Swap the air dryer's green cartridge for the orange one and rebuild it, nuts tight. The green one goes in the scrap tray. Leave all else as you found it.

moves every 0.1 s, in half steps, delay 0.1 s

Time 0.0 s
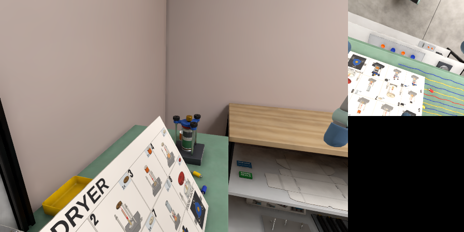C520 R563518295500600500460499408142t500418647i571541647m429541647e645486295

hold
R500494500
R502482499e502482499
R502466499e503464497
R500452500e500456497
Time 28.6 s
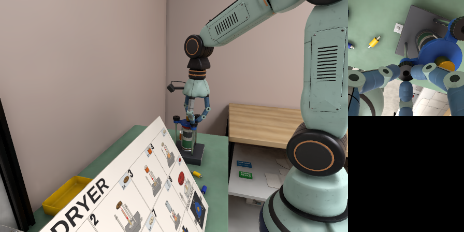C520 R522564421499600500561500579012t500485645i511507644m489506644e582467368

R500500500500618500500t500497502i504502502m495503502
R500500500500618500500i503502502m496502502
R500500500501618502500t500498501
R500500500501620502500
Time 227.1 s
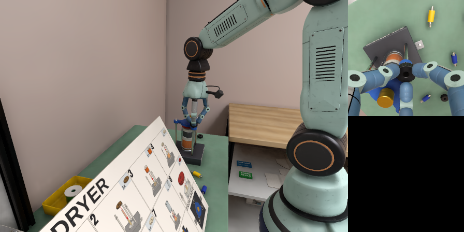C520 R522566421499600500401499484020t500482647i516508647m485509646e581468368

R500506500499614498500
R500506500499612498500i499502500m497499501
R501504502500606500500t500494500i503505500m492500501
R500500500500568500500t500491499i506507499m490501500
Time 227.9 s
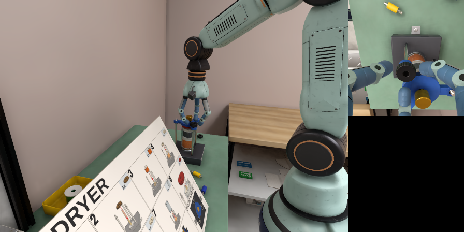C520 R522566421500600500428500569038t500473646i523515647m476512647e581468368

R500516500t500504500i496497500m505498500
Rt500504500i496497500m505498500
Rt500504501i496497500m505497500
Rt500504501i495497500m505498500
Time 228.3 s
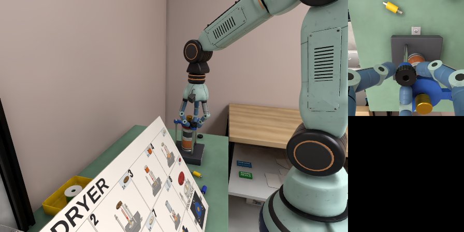C520 R522568421500600499428500569029t500477646i520511647m481511647e580468369

Rt500501500i499499500m502499500
Rt500505497i493496496m508496496
Rt500511495i485491492m515491492
Rt500516492i479488488m520488487
R500500500500504500500i480488488m520488488
R500500500500524500500m520489488
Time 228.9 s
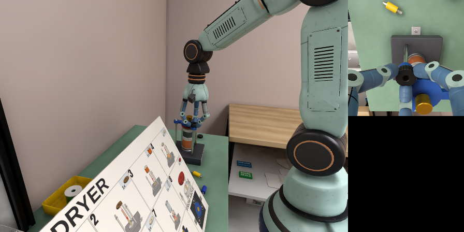C520 R522568421500600499428500570022t500481646i516509646m484509646e580468369

R502500499500546500500
R500500500500558500500t500515493i479490488
R499498498500560500500m518487488
R499498498502558499500
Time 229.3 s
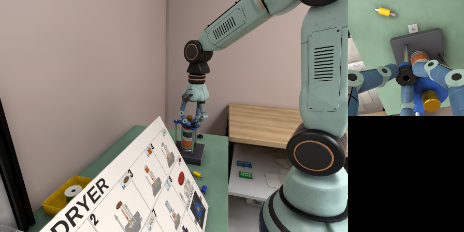C520 R522568421500600499456500590021t500481646i518507646m486511646e580468369

R499500498502558499500i477492488m517485489
R499500498500558500500
R500498500500558500500i476494488m516483489
R498498501500560500500
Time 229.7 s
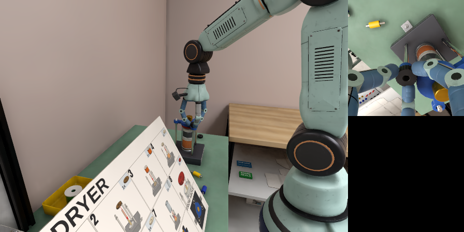C520 R522568421500600500497500600022t500481646i519506646m487512646e580468369

R497500499500556500500i475497488m514481489
R498500501500536500500i474498487m513480488
Ri475500488m513477487
Ri475502489m512476487
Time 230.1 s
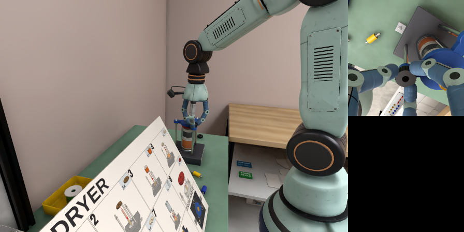C520 R522568421500600499529501596021t500481646i518503645m488514646e580468369

hold
Rt500511494i481499491m512482490
Rt500504499i493500498m504494498
Rt500499500i501501500m499500500
Rt500497500i502502500m497501500
Rt500496500i503504500m495502500
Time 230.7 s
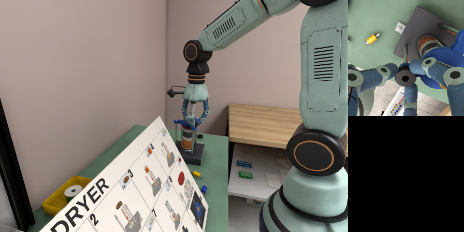C520 R522568421500600499529501596026t500479646i520503645m487516646e580468369

Ri502503500m496501500
Rt500499500
Rt500499500i501503500m496499500
Rt500499500i500505500m495498500
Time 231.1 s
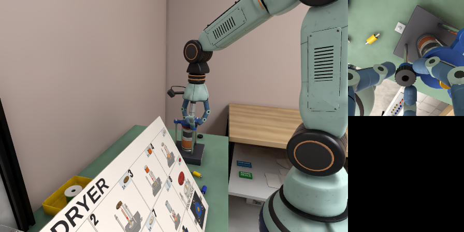C520 R522568421500600499529501596031t500476646i522506645m483517646e580468369

Ri500505501m496497501
Rt500499500i500504501
Rm498499501
Rm499499500
R500496500i500501500
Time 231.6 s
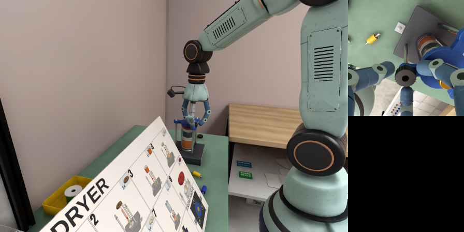C520 R522568421500600499529501596034t500475646i522512646m478514647e580468369

R500484500
R500470500
R501456506500496500500
R504452518500488500500
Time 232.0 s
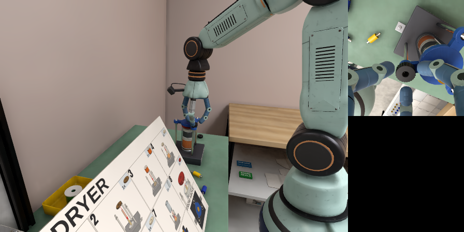C520 R522564421500600499529501596035t500475646i522512646m478513647e582467367

R510466543500472500500
R517488569500456500500
R524500591500440500500
R529500607500428500500
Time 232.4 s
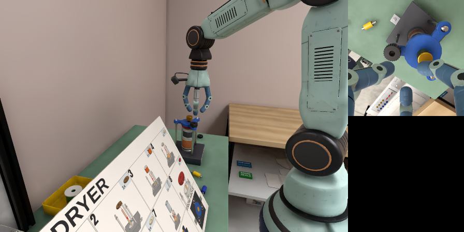C520 R525558430499600499509501600035t500475646i522512646m478513647e580468369

R532504615502422499500
R532512615502420499500
R528534605500418500500
R524560596501414502500
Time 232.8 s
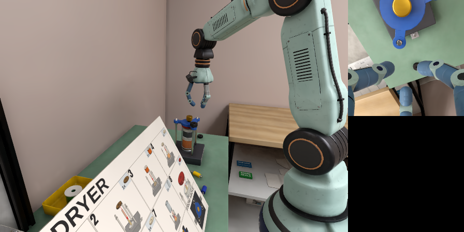C520 R531559454500600499454501589035t500475646i522512646m478513647e573471382

R520584577503418501500
R517598560503424501500
R513600544503436501500
R508592528503456501500
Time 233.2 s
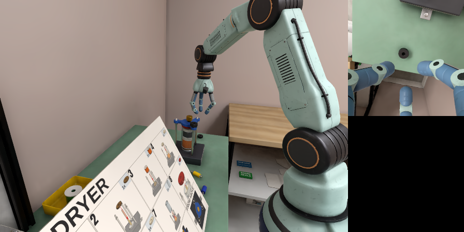C520 R536575472499600499411500546035t500475646i522512646m478513647e567478399

R504590514502476499500
R500582504
R499566498
R499542498
